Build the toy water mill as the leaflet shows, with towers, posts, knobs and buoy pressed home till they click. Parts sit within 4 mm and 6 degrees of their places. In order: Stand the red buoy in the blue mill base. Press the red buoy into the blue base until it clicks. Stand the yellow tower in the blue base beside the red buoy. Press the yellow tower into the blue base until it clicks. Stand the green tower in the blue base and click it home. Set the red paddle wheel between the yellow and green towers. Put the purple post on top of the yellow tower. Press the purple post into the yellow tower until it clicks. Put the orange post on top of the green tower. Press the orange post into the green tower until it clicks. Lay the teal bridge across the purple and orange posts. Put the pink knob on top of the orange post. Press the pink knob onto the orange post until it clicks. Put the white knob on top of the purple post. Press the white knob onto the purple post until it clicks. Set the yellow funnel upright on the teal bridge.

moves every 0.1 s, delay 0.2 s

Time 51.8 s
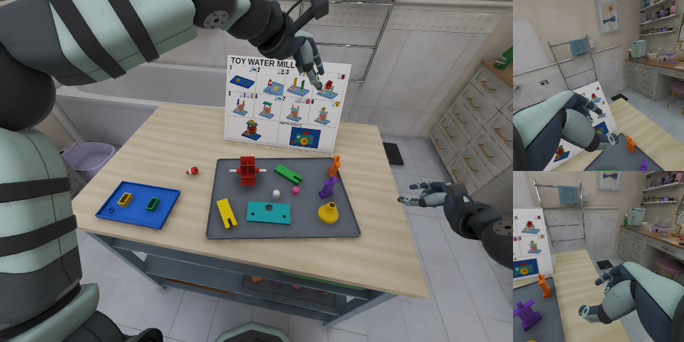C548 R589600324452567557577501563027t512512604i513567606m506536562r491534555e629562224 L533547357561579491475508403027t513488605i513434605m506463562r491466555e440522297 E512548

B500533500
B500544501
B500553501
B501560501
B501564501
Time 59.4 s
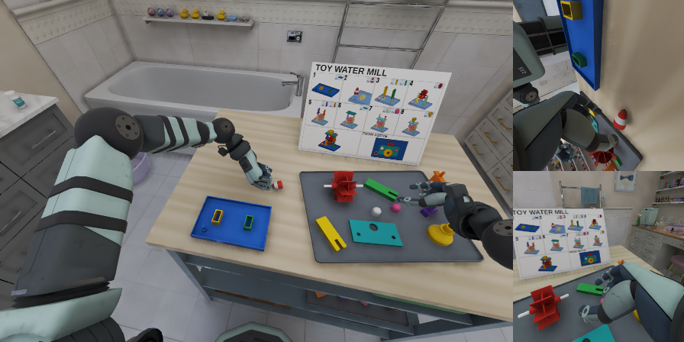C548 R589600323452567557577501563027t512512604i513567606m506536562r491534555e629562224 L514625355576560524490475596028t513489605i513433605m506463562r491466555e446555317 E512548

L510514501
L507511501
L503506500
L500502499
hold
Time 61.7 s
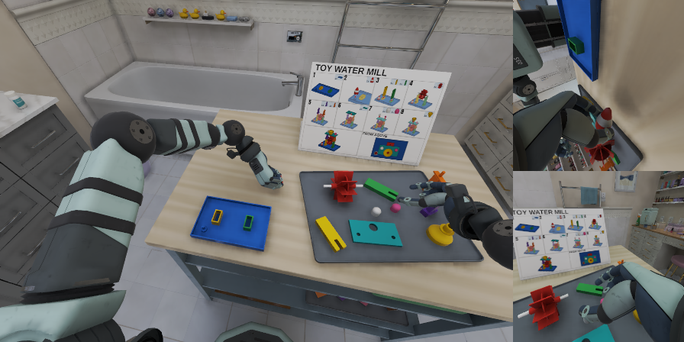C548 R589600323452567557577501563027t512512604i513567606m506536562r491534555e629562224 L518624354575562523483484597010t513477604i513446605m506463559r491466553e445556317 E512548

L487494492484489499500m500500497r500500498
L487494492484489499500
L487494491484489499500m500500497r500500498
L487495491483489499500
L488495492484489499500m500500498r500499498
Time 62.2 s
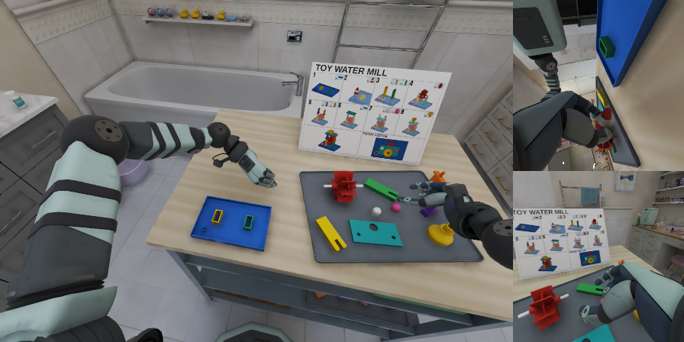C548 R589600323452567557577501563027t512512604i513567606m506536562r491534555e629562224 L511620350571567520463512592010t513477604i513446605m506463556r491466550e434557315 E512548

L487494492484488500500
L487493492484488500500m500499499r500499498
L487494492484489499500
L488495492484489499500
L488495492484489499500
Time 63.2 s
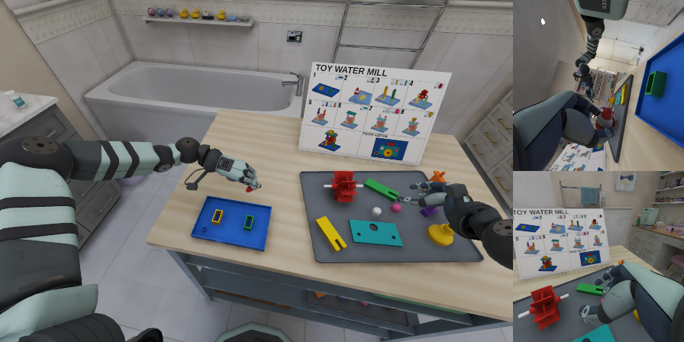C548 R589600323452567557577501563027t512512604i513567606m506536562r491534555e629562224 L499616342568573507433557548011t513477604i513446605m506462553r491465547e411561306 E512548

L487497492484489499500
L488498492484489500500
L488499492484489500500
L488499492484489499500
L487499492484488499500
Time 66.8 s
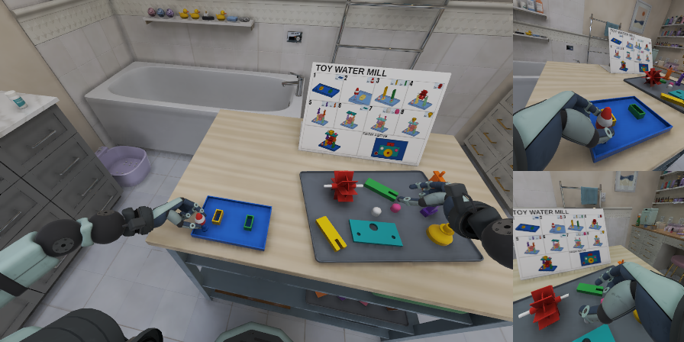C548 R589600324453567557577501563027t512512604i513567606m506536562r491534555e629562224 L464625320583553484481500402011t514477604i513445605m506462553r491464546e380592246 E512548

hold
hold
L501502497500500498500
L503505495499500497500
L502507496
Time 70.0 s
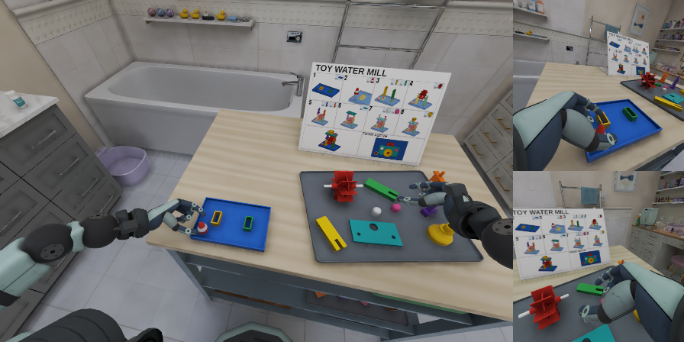C548 R589600324452567557577501563027t512512604i513567606m506536562r491534555e629562224 L464621315584551483481499402023t512486604i513437606m505464562r491466555e380594240 E512548

hold
hold
hold
L500501496
L499502494
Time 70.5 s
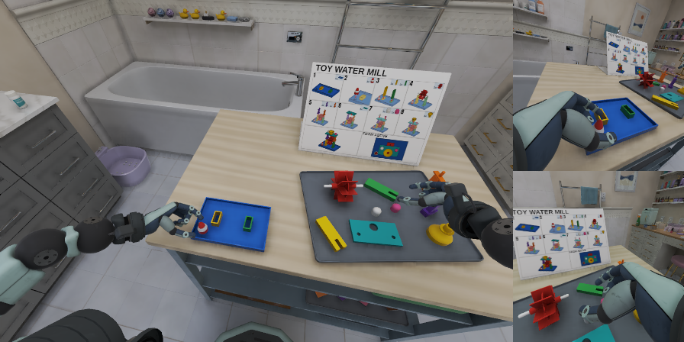C548 R590600324453567557577501563027t512512604i513567606m506536562r491534555e629562224 L464620314584551483481499402022t512485604i513437606m505464562r491466555e381595238 E512548

L499502495
L499502498
L499506499
L498509500
L497511499i499500500
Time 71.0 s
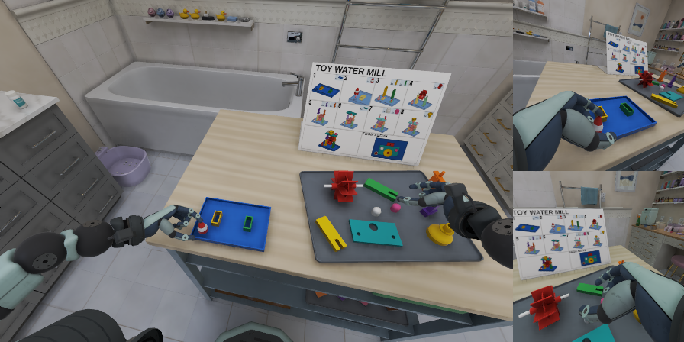C548 R589600324452567557577501563027t512512604i513567606m506536562r491534555e629562225 L463622313584551483481499402022t512485604i513437606m505464562r491466555e381595237 E512548

L496513499
L496511500i498500500
L498508500i497503499
L500502500i498505499
hold
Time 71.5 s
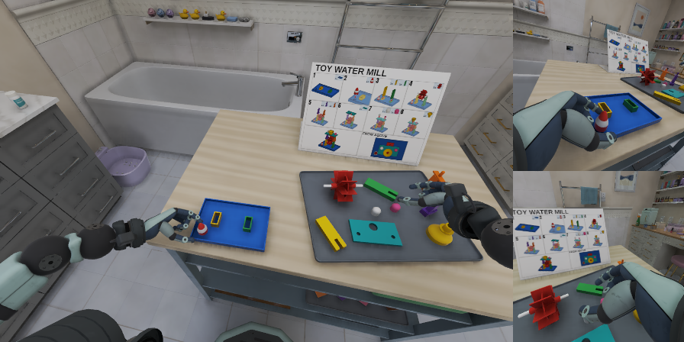C548 R590600324453567557577501563027t512512604i513567606m506536562r491534555e629562224 L462626313584551483481500402023t512485604i513434606m505464562r491466555e381596237 E512548

L500499497i499504499
L500500496i500504500
L500500496i500504500
L499500497
Li501504500
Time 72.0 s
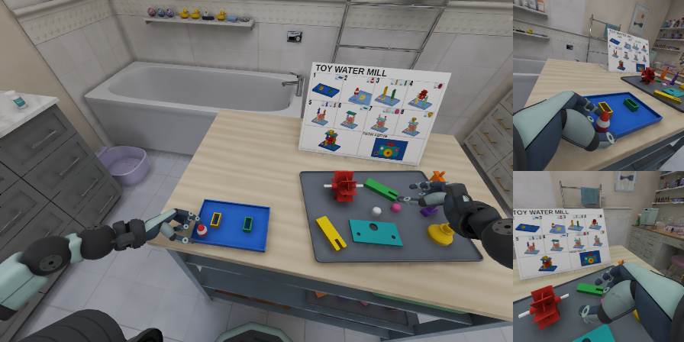C548 R589600324452567557577501563027t512512604i513567606m506536562r491534555e629562224 L462626313584551483481499402022t512485604i512436605m505464562r491466555e381596236 E512548

hold
Li501504500
L501499500
L502499500
hold
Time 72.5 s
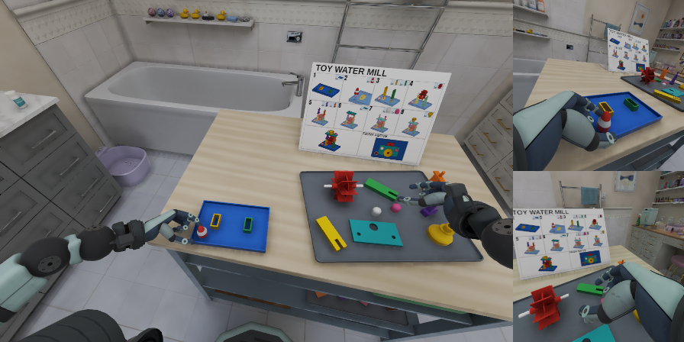C548 R590600324453567557577501563027t512512604i513567606m506536562r491534555e629562224 L462626313584551483481499402021t512485604i512438605m505464562r491466555e381596236 E512548

hold
Li500501500
L499499499
L497499499i501500500
hold
L499500500i500499500
L501500500i499498500
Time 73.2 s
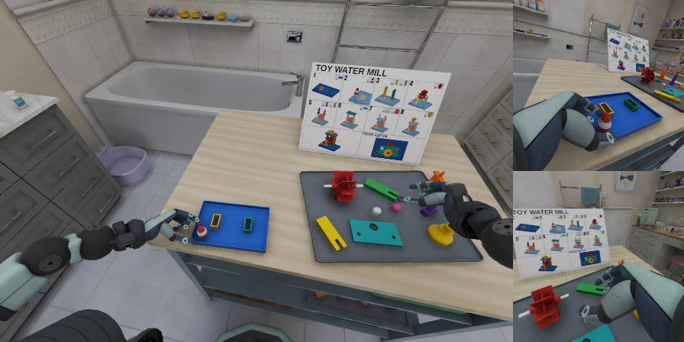C548 R589600324453567557577501563027t512512604i513567606m506536562r491534555e629562224 L462626313584551483481499402021t512484604i513439605m505464562r491466555e381596236 E512548

hold
L501499499
hold
hold
L500500499
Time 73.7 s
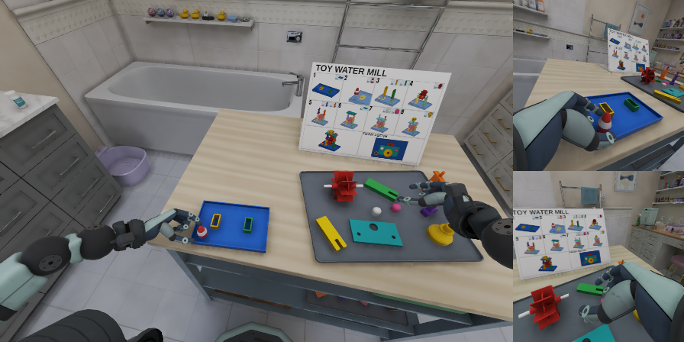C548 R590600324453567557577501563027t512512604i513567606m506536562r491534555e629562225 L462626313584551483481499402022t512484604i513437605m505464562r491466555e381596236 E512548

L500499499
L503493498
L505487498
L504485498
L501487499
L500492499
hold
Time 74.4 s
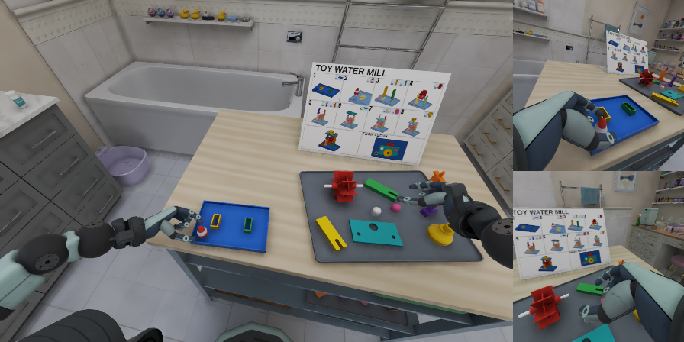C548 R589600324452567557577501563027t512512604i513567606m506536562r491534555e629562225 L464622313584551483481499402022t512484604i512437605m505464562r491466555e381595237 E512548

hold
L500499499
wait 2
L500501493e502504494
L500502489e504507490
L500502491
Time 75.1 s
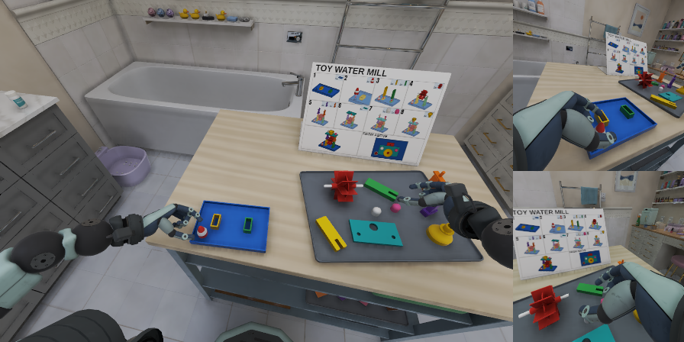C548 R590600324452567557577501563027t512512604i513567606m506536562r491534555e629562224 L464620312584551483481499402022t512484604i512437605m505464562r491466555e381595236 E512548

L500503496
L498507499
L497510500
L496511499
L496513499
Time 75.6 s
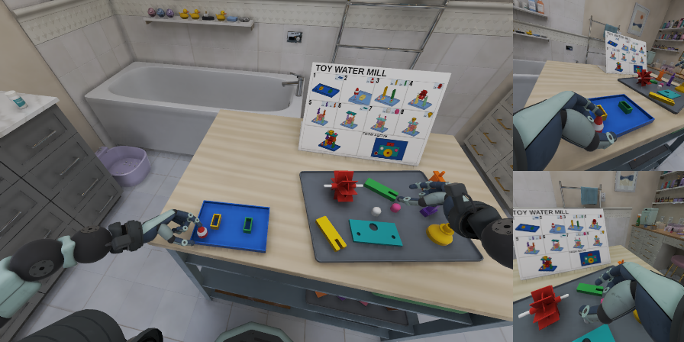C548 R589600324452567557577501563027t512512604i513567606m506536562r491534555e629562225 L463623310585551483481500402021t512484604i514437605m505464562r491466555e382597233 E512548

L496512500i498499500
L497510501i496500500
Li494500500
hold
Li493500499
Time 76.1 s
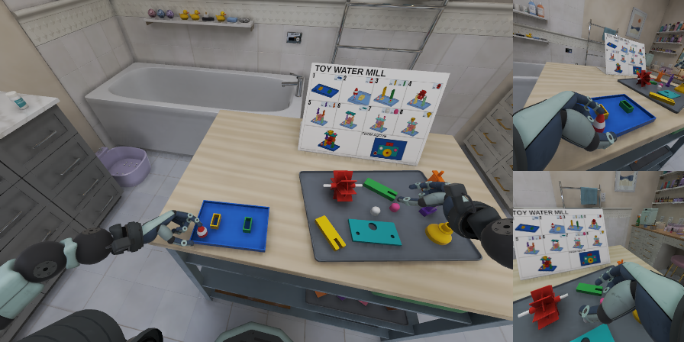C548 R589600324452567557577501563027t512512604i513567606m506536562r491534555e629562225 L462624311585550484480502402022t512484604i517437606m505464562r491466555e382597234 E512548

L499505497
L500500495i498504499
Li499504500
L500499497
Li499504500
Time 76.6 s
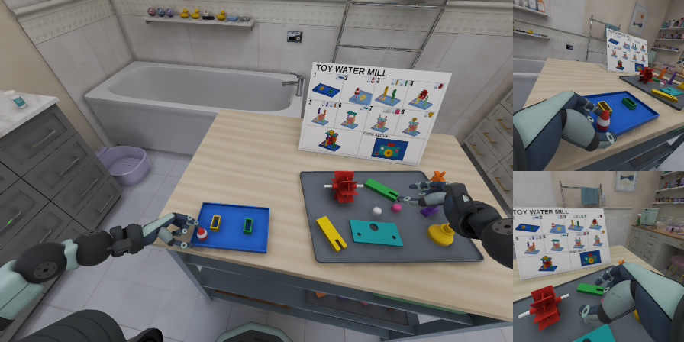C548 R589599324452567557577501563027t512512604i513567606m506536562r491534555e629562225 L462626310584551483481499402022t512484604i511435605m505464562r491466555e382597232 E512548

L500500500
L501500501i500504499
hold
L502499499
Li500502500
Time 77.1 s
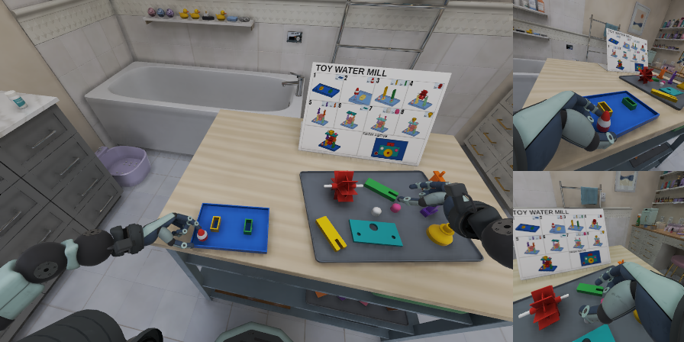C548 R590600324453567557577501563027t512512604i513567606m506536562r491534555e629562224 L462626310584551483481499402021t512484604i512438605m505464562r491466555e382597233 E512548

hold
L498500499i500501500
L496500499
Li501500500
L499499500i501499500
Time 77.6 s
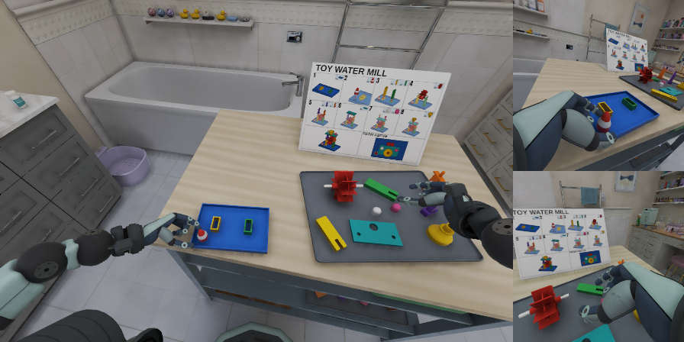C548 R589600324453567557577501563027t512512604i513567606m506536562r491534555e629562225 L462626310584551483481499402021t512485604i512438605m505464562r491466555e382597233 E512548

L501499500
Li500499500
L501500499
hold
hold
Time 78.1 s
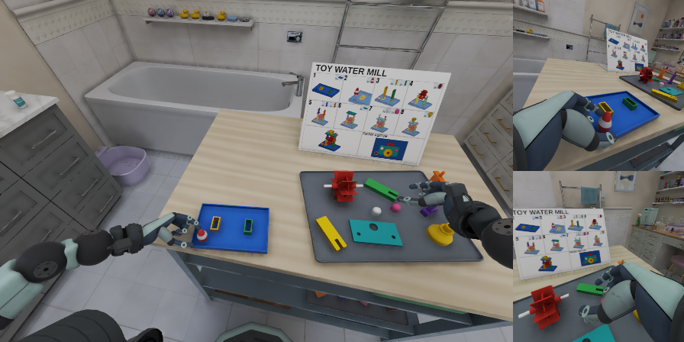C548 R590600324453567557577501563027t512512604i513567606m506536562r491534555e629562225 L462626310584551483481499402021t512484604i513437605m505464562r491466555e382597233 E512548

hold
L501500500501502502500
L503500501502503504500
L503500502502503505500
L503500502501504505500
L503500502501504505500
L503500502501503504500
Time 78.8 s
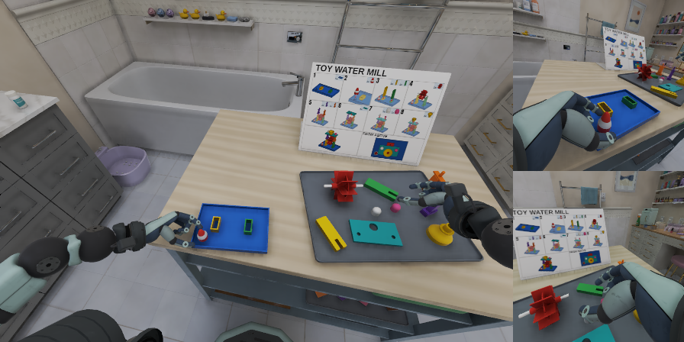C548 R590600324453567557577501563027t512512604i513567606m506536562r491534555e629562225 L463627311581556481477500403021t512484604i513437605m505464562r491466555e381595238 E512548

L503501502502503504500
L503501501502504504500
L503500502502504505500
L503500502501504505500
L503502502501503504500
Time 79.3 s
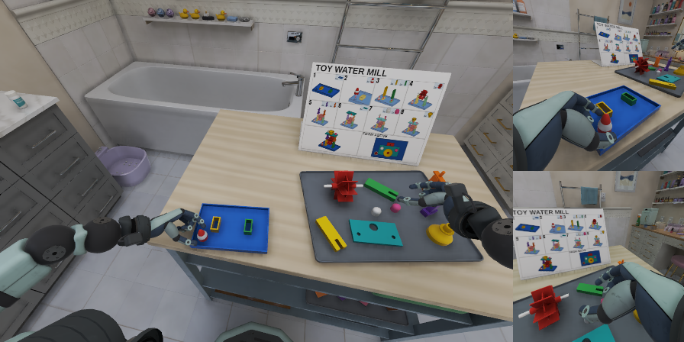C548 R589600324453567557577501563027t512512604i513567606m506536562r491534555e629562225 L465627312575563477470500404021t512484604i513437605m505464562r491466555e379591244 E512548

L503504501501503503500
L502507500501502502500
L500509499
L499507498
hold
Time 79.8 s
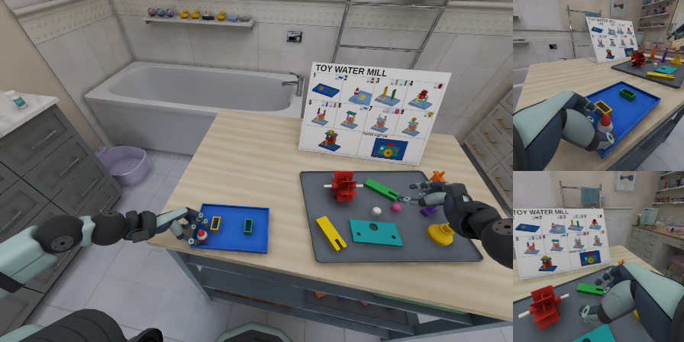C548 R589600324453567557577501563027t512512604i513567606m506536562r491534555e629562224 L466630313569567475466500406021t512484604i513437605m505464562r491466555e379589249 E512548

L500501499
Lt499502500
Lt499500500i500501500
Lt499496500i500504500
hold
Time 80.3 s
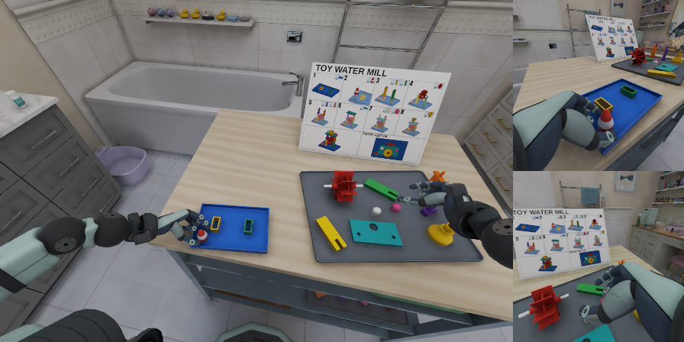C548 R589600324452567557577501563027t512512604i513567606m506536562r491534555e629562224 L465631313569567475466500406020t513483604i513437605m505464562r491466555e379589249 E512548

Li500504500
Lt500501500i500504500
Li500504500
L500500500i500504500
L498504500i500504500
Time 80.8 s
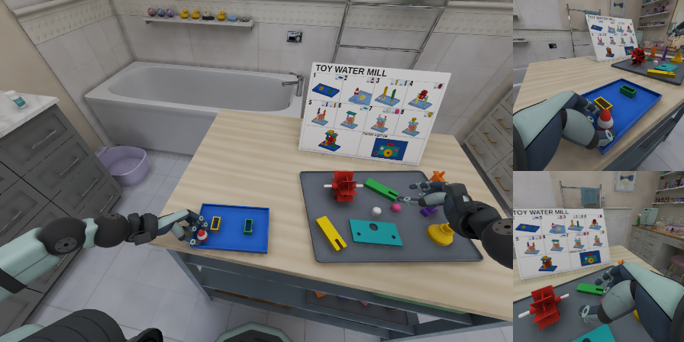C548 R589600324453567557577501563027t512512604i513567606m506536562r491534555e629562224 L466631313569567475466500406015t513481604i513443605m505464562r491466555e379589249 E512548

L497508499i500504500
L496510498i500504500
L496510498t500488497i502512496m500500499r500500499
L496510498t501473491i504524489m500500497r500500497
Lt502463483i505534480
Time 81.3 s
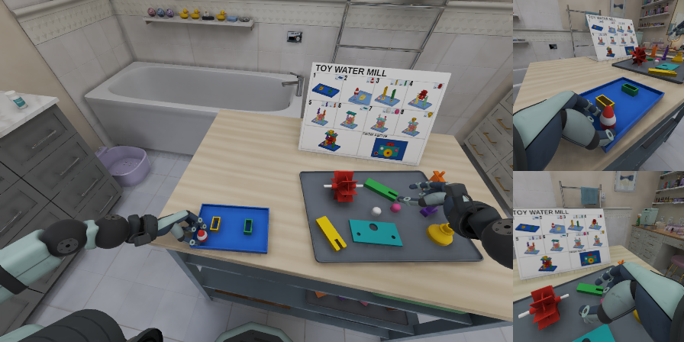C548 R589600324452567557577501563027t512512604i513567606m506536562r491534555e629562225 L464633314570567475466501406013t515481604i514446605m505464562r491466555e379589249 E512548

Lt502465484i505533481m500500497
Lt502465483m500500497r500500498
L498509498i505533481r500500498
L498510498m500500497r500500498
L497511498
L496512498m500500497r500499498
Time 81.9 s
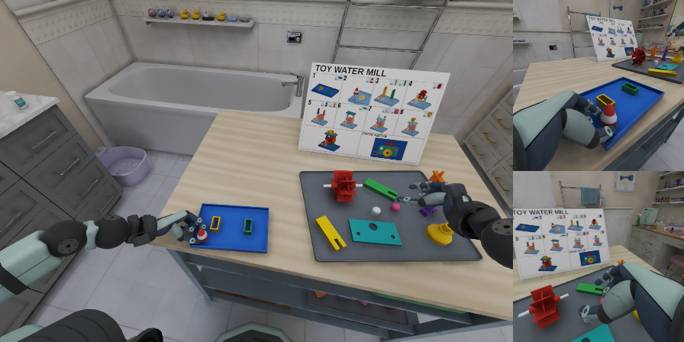C548 R589600324452567557577501563027t512512604i513567606m506536562r491534555e629562225 L464634314570567476465502406008t516477604i515448605m505463557r491466551e379589249 E512548

hold
L496513498
Lm500499498r500499498
hold
hold
L498506499
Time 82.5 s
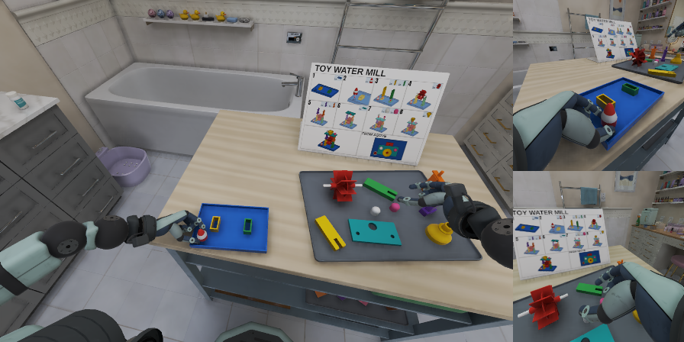C548 R589600324452567557577501563027t512512604i513567606m506536562r491534555e629562225 L464634314571566476465503406009t517476603i515448605m505462553r491464547e378589249 E512548

L499499499
L499495499
L500492499
L500492499t504469486i506530483r500499499
Lt503476491i504523489m500499499
Lt502484495i502516494
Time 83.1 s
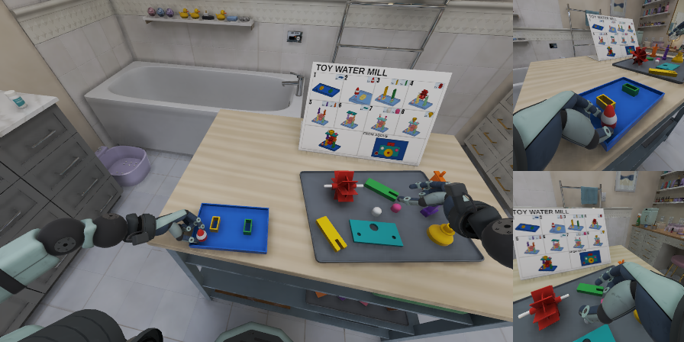C548 R590599324453567557577501563027t512512604i513567606m506536562r491534555e629562224 L464632313569567475466500406008t513476603i513448605m505462553r491464547e379589248 E512548

Lt502486496i502515495
Lt502485496
L500500502500501500500
L500500505500503500500
L500500507500503500500
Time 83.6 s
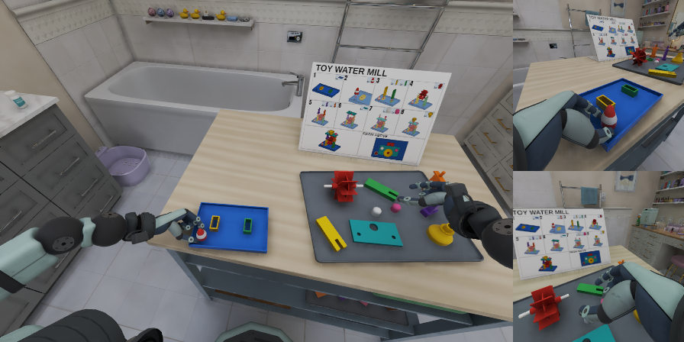C548 R590599324453567557577501563027t512512604i513567606m506536562r491534555e629562224 L464631314569567474465500406010t513477604i513448605m505462552r491463546e379588249 E512548

L500500507501503500500
L500500507501504500500
L500500506500504500500
L500501507500503500500
L500501506500503500500
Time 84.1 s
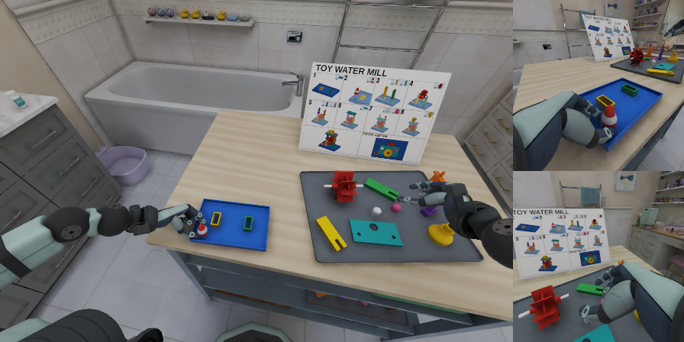C548 R590600324453567557577501563027t512512604i513567606m506536562r491534555e629562224 L464632318567568470459500409010t513477604i513448605m505462552r491463546e379584256 E512548

hold
hold
L500499499
hold
Lt502488496i502511496m500500501
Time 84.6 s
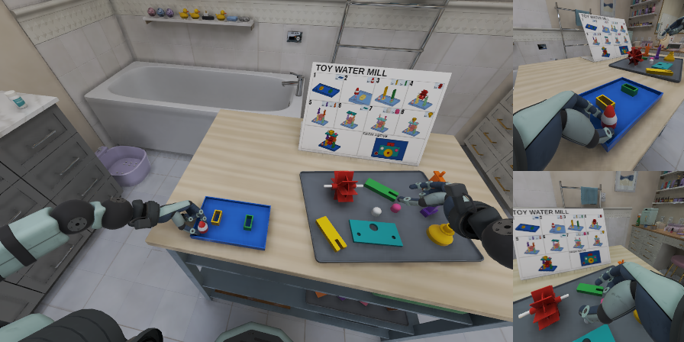C548 R589600324453567557577501563027t512512604i513567606m506536562r491534555e629562224 L464632319566568468457500410010t513477604i513448605m505462552r491463546e379583259 E512548

L500501499t501496499i501504499m500500501
L500503499t500501500i500499500m500500499
L500503499m500500499
Li500499500
Lt500501500
Lt500503500i500496500m500500501
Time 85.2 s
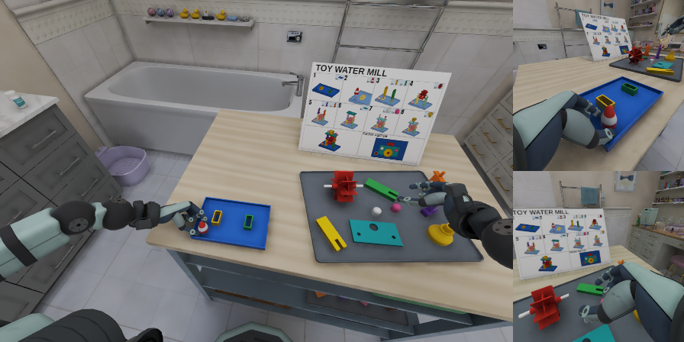C548 R589600324453567557577501563027t512512604i513567606m506536562r491534555e629562224 L464633320566568468457500410012t513479604i513446605m505462551r491463546e379582259 E512548

Lt500507500i500491500m500501504r500501503
Lt499508500i499488500m500502506r500502505
Lt499508500i499489500m500500506r500502506
L499498499t499508500i499492499m500500505r500502506
L495488501t499508501i500494500m500500505
L495477502501501501500t499507500i500498500
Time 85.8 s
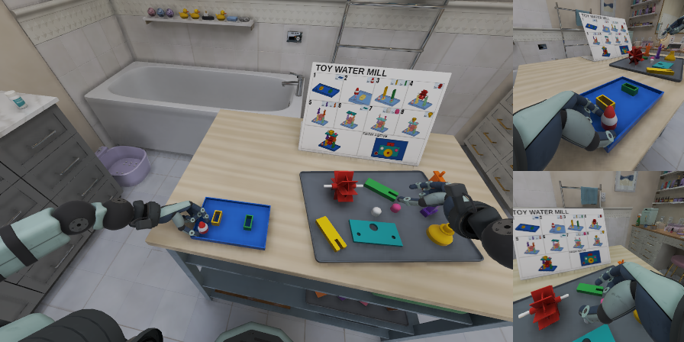C548 R589600324452567557577501563027t512512604i513567606m506536562r491534555e629562224 L464633320566568468457500410021t513483604i513436605m505463557r491466552e379582259 E512548

L510475501505504504500t500500501i500503501r500500501
L529481498509507508500t500496500i500505500m500500501
L543488496511509510500t500495500i500504500m500500501r500500501
L548494494511510511500t500496500
L550496493512510511500
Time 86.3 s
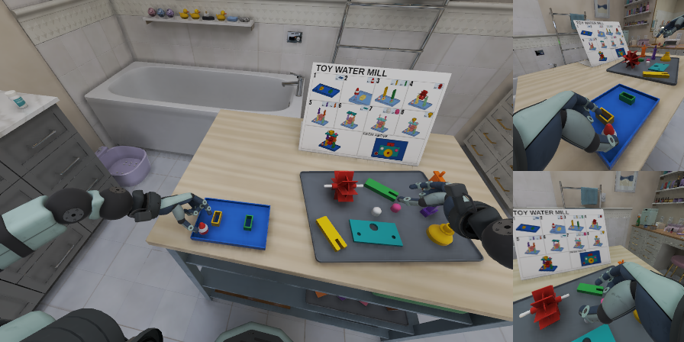C548 R590599324453567557577501563027t512512604i513567606m506536562r491534555e629562225 L470624320559575470450504413026t512488605i512436605m505463562r491466555e381576268 E512548

L550497492512509511500
L550497491512509511500
L549497491512510511500
L550497492513510511500
L550498492513510511500
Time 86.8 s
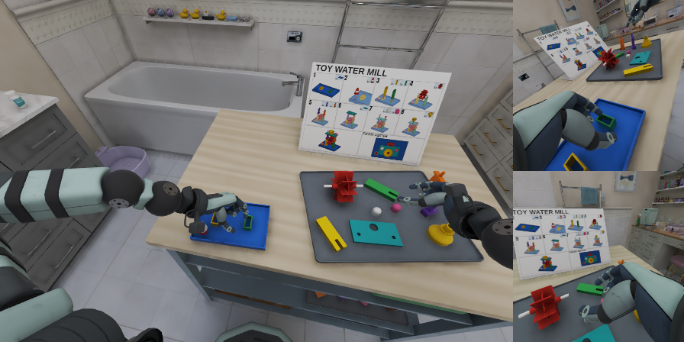C548 R589600324453567557577501563027t512512604i513567606m506536562r491534555e629562224 L496623317536591479435509425022t513485605i513436605m505463562r491466556e401553296 E512548

L550498491512510511500
L549497491512510511500
L549497491512510511500e577477508
L549498492512510511500
L549498492512510511500
